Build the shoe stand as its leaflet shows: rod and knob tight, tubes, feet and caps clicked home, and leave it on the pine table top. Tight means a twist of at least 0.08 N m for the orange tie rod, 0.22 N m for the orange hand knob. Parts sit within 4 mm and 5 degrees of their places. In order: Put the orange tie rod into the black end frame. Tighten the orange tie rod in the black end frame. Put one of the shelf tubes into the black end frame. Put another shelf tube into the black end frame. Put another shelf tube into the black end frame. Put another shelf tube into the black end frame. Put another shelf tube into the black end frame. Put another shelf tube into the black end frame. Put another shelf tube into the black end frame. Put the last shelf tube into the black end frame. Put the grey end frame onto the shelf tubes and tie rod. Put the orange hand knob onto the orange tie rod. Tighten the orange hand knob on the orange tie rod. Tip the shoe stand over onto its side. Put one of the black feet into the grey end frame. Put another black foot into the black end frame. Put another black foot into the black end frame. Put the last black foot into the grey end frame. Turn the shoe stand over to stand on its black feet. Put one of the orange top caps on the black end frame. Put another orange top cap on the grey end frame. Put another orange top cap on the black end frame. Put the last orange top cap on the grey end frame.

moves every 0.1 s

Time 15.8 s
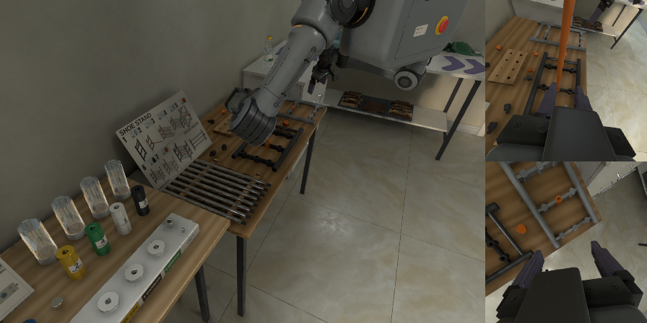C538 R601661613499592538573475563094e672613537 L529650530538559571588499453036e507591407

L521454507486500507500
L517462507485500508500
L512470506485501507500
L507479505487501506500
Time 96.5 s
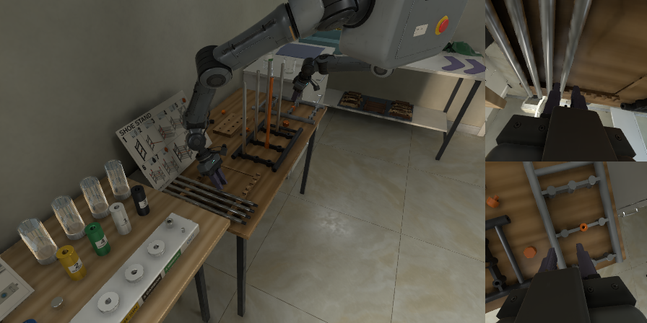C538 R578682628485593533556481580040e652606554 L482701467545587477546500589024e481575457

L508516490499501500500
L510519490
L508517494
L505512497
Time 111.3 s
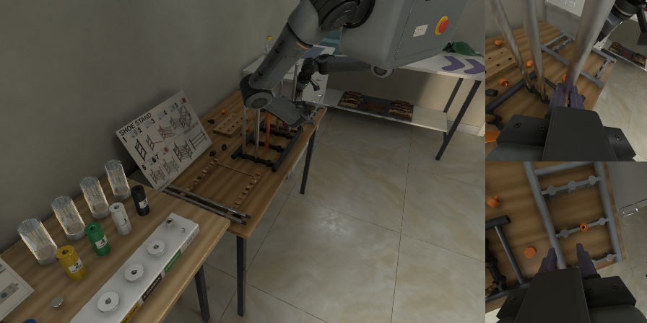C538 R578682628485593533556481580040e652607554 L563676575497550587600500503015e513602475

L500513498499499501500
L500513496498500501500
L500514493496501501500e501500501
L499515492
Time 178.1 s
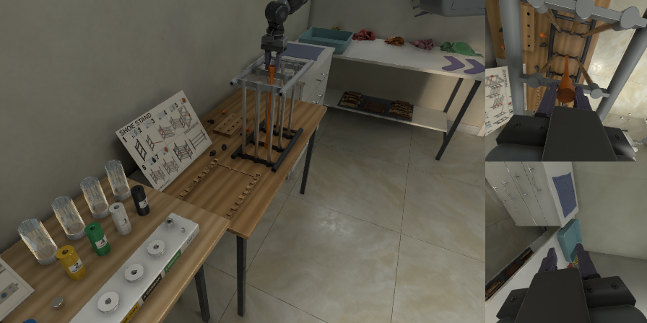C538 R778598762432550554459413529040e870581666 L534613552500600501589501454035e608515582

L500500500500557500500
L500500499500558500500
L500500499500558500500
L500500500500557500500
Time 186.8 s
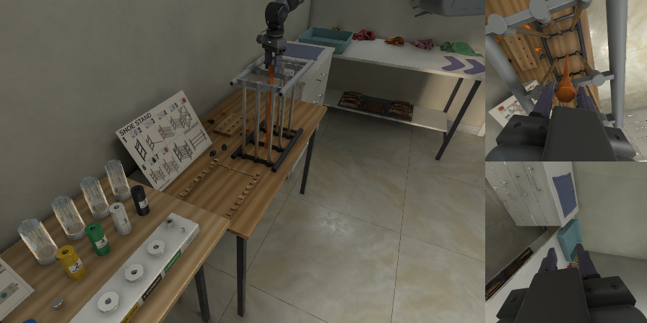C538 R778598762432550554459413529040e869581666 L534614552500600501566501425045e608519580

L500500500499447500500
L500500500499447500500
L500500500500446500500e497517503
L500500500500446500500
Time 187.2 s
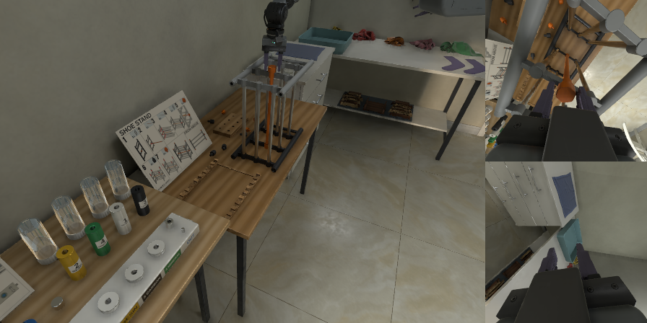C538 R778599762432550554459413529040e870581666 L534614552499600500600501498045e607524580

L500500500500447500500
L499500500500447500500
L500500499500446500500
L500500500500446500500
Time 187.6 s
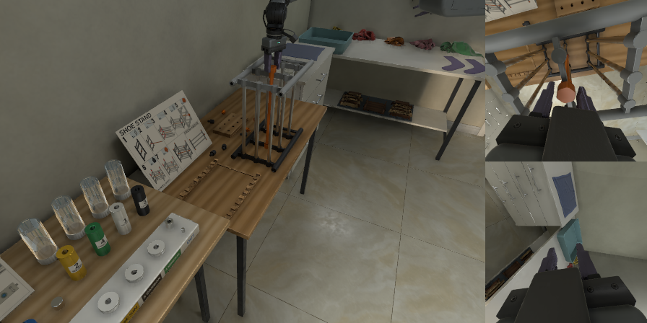C538 R778598762432550554459413529040e870581666 L534614552499600500569501572045e605531583

L500500500500446500500e499503503
L500500500500450500484
L500500498500468500500e500500500
L500501500500487500500
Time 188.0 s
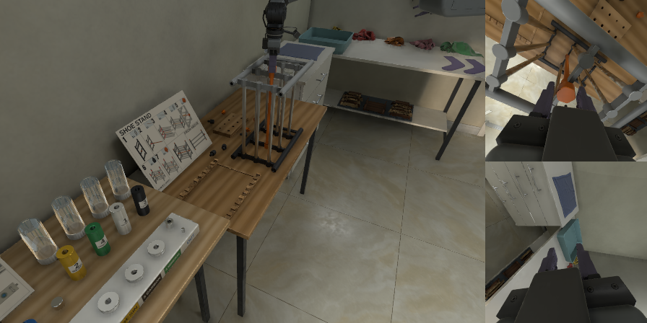C538 R778598762432550554459413529040e870581666 L534614552500600499507501600045e605532584

hold
hold
L500499500500500500500
hold
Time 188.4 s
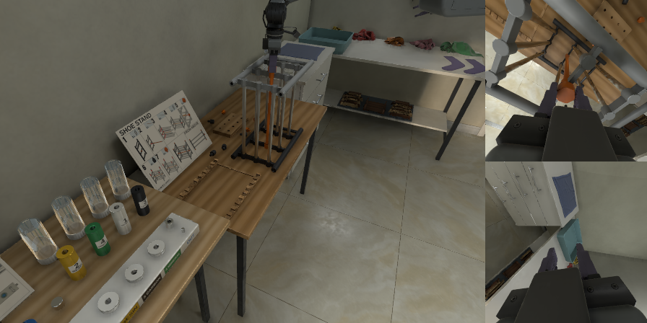C538 R778598762432550554459413529040e870581666 L534614552500600499504501600035e605532584

hold
L499499500500500500493
hold
hold
L500501499500521500500
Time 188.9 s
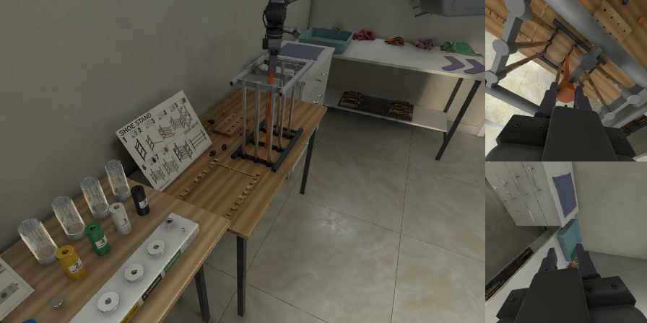C538 R778598762432550554459413529040e870581666 L534614552500600499504501600035e605532584

L500502500500543500500
L500503500500550500500
L500504500500551500500
L500504500500551500500
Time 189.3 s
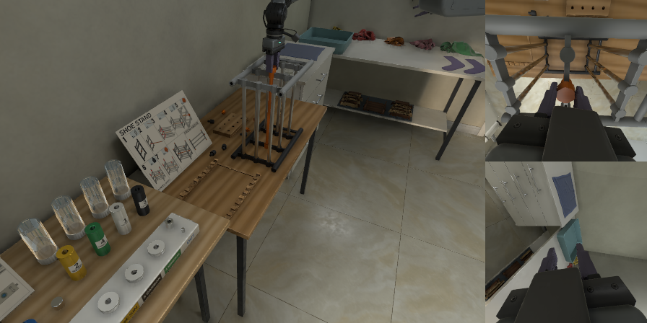C538 R778598762432550554459413529040e870581666 L534614552499600500568501574035e606527581

L500504500500551500500
L501504501500551500500
L501504501500549500500
L501504501500537500500
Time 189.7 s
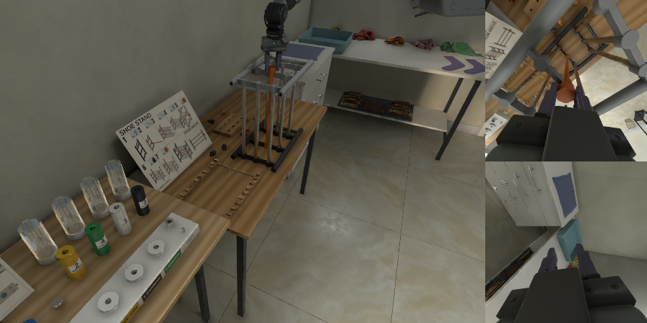C538 R778599762432550554459413529040e869581666 L534614552499600500600501507035e608521580

L501504501500524500500
L501504501500519500500
L501504501500518500500
L501504501500517500500
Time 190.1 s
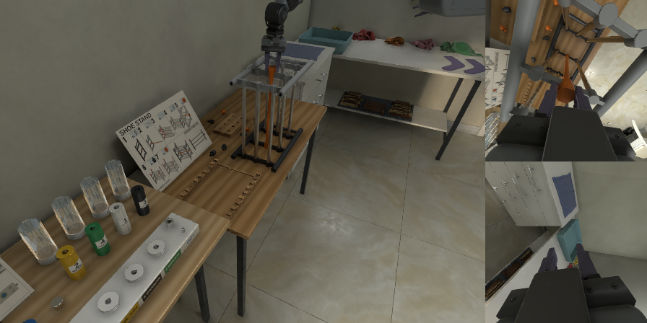C538 R778599762432550554459413529040e869581666 L534614552499600501597501475035e608519580

L501504501500519500500
L501504500500531500500
L501504501500544500500
L501504501500550500500
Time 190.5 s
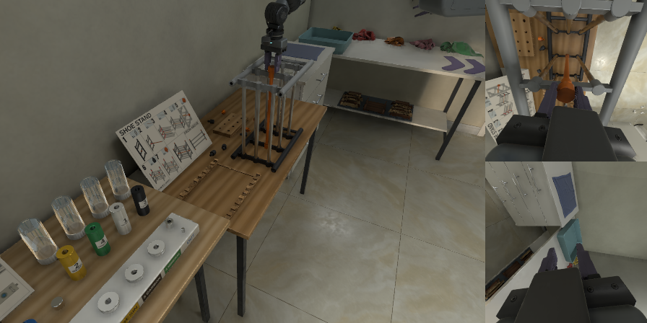C538 R778598762432550554459413529040e870581666 L534614552499600501581501441035e608517581

L501504501500549500500
L500500500500494500500
hold
hold
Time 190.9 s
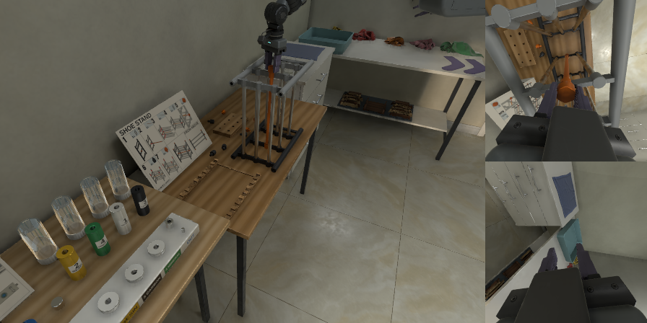C538 R778599762432550554459413529040e870581666 L534614552500600501565501424035e608517581

hold
hold
L500500500500512500500
L500500500500523500500
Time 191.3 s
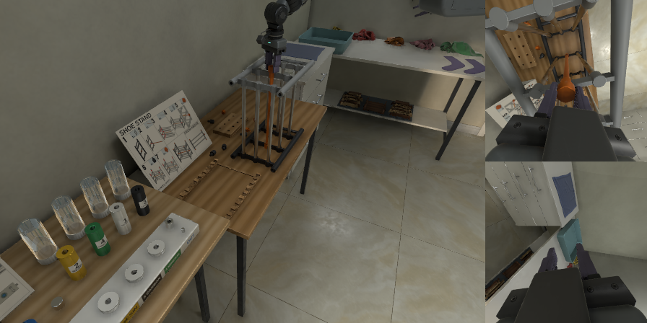C538 R778598762432550554459413529040e870581666 L534614552500600501560500420035e608517582

L500500500501519500500
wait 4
L500500501
hold
hold
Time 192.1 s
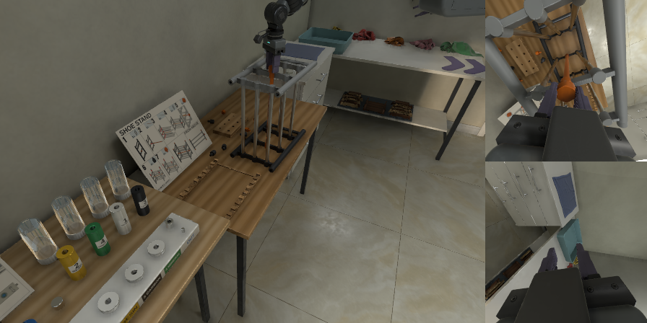C538 R778598762432550554459413529040e870581666 L534614552500600501547501412035e607517582

L501498501500503500510
L501496501
L500496500500502501500
hold
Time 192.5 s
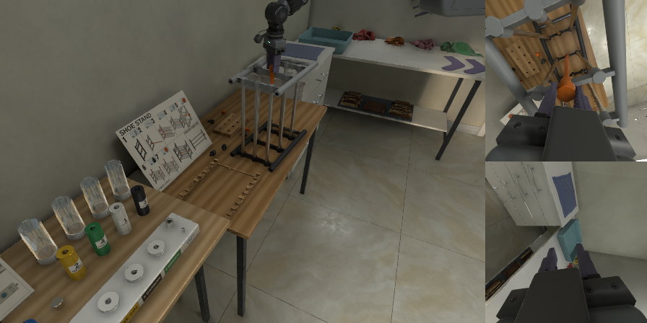C538 R778598762432550554459413529040e870581666 L534614552500600501545501411039e608516582

hold
hold
hold
hold
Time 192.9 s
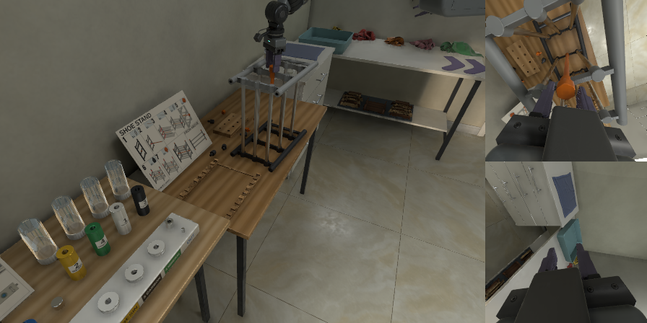C538 R778598762432550554459413529040e870581666 L534613552500600501544501410045e608515582

L499490500
L500478500500500500497
L500468500
L501462501
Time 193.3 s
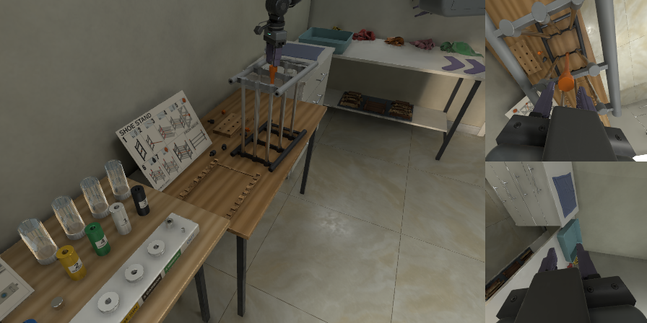C538 R778599762432550554459413529040e870581666 L534604552499600501544501410045e609509582

L502456505502498499500
L503454510504496499500
L504462515506494500500
L505474516506493500500
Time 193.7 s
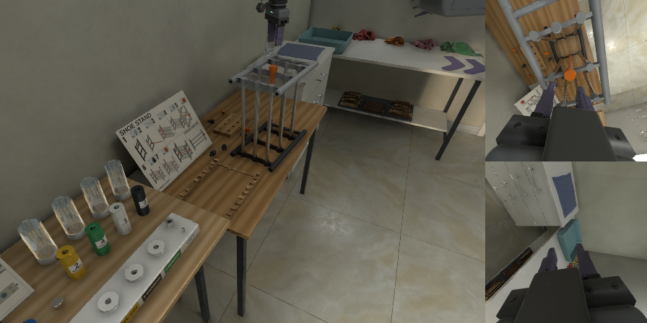C538 R778599762432550554459413529040e870581666 L535586556499600506549505413042e614497583

L504488510
hold
L500500501501500500500
L500500500
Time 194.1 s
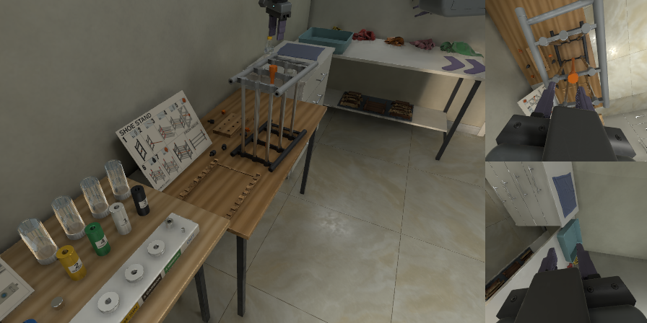C538 R778598762432550554459413529040e870581666 L536583559499600509552508415042e615495582

hold
hold
hold
B500501502
B501503509
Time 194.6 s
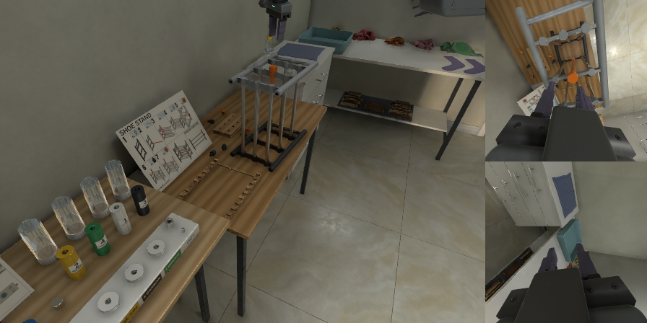C538 R778598762432550554459413529040e869581667 L536583558499600509553508415042e615495582

B502505519
B503508530
B504511539
B504514548
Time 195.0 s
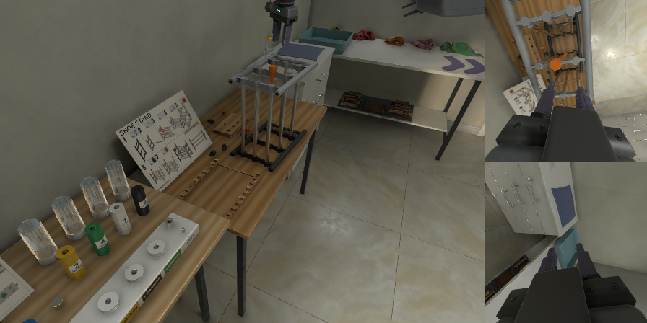C538 R758598765427550547456413524040e861581677 L539583537498600509561508421042e616495571

B504517555
B505519562
B506520568
B506521572
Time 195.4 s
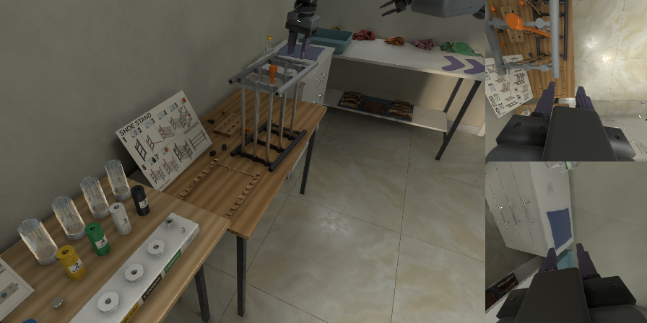C538 R720598764419550531452413515040e840581698 L551583498496600509575508435042e619495548

B506522576
B506523578
B506523578
B506522577
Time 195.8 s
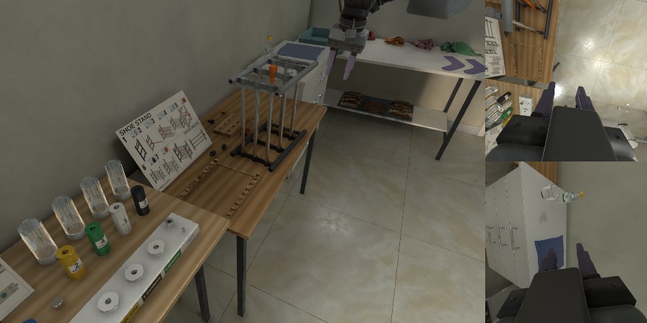C538 R681598756414550514450413505040e808581718 L571583460495600508587508452042e629495519

B506522575
B506521572
B506520567
B505518562
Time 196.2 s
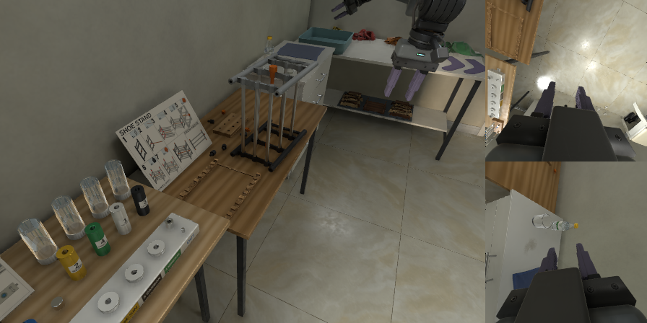C538 R639599736414550492451413493040e774581730 L605583422493600506597509475042e644495496

B505516555
B504513547
B503511538
B503508529
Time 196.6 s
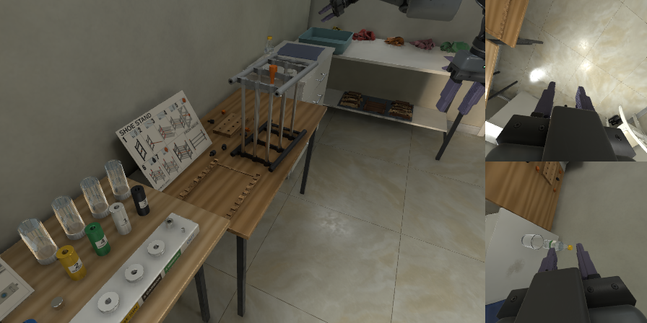C538 R618599720416550480452413486040e751581733 L628583405492600505599508489042e657495482

B502506519
B501503509
hold
hold
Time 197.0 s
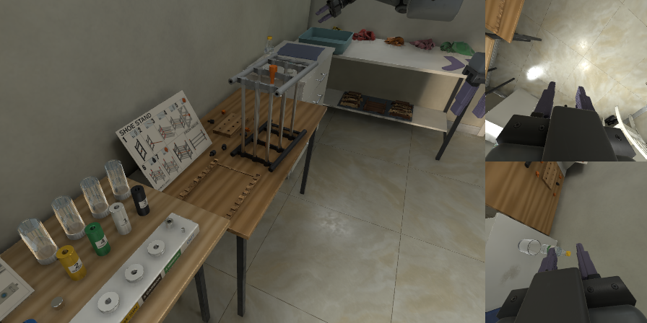C538 R614599717416550478452413485040e745581733 L632582402492600505599508491042e661495479

hold
hold
hold
L498501501
L491506503501501500500
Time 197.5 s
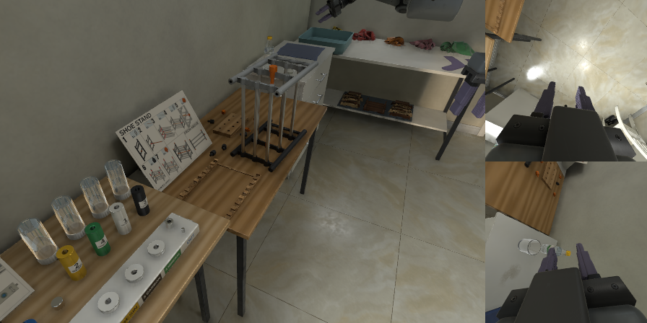C538 R615598717416550478452413485040e745581734 L632583402492600505599508491042e661495480

L480515508501502501500
L468524514502504502500
L458533521504505503500
L449542529505505503500e478520497
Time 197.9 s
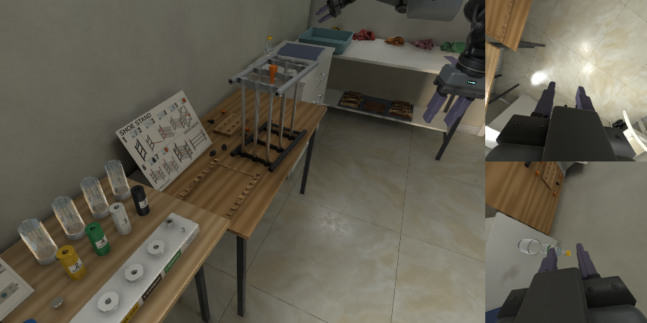C538 R615599717416550478452413485040e745581733 L621591407490599508599511487042e656500478

L442551539507505504500e474524498
L439559551509505506500e474530497
L439564563511504507500e477534498
L441567575514502507500e478540499
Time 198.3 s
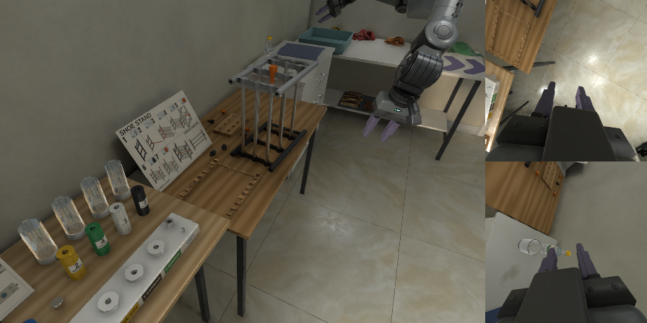C538 R614599717416550478452413485040e745581733 L596614426485597521596519481042e644513477

L446567586517500508500e481544500
L453565594520497509500e483549502
L460559598522494509500
L468550599524491508500
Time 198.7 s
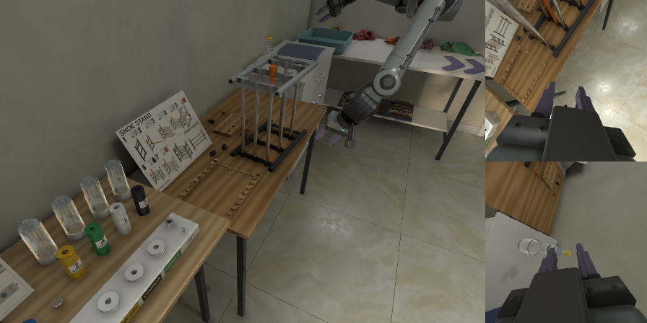C538 R614599717416550478452413485040e745581734 L572647471472582549593536493042e637534478

L473538597526488507500
L480528588527485506500e506552507
L485518576527483505500e513550507
L490511563526481504500e517547508
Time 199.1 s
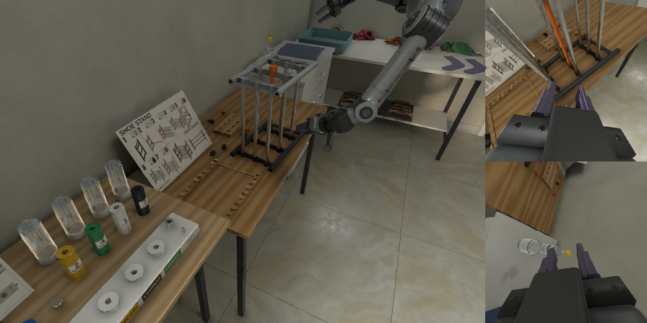C538 R614598717416550478452413485040e745581734 L563660510453555569588539528042e639557481

L492503551525481503500e520542508
L494498535524481502500
L496496522522482502500
L498494513519483502500
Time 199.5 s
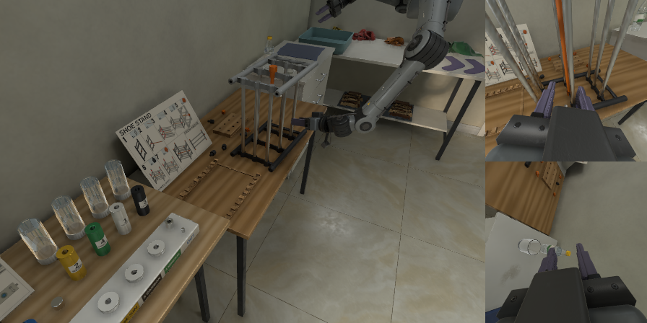C538 R615599717416550478452413485040e745581733 L560660527432528568573524564042e648573485

L500494506516485501500
L501495501514487501500
L501496498511490501500
L501498498507493501500
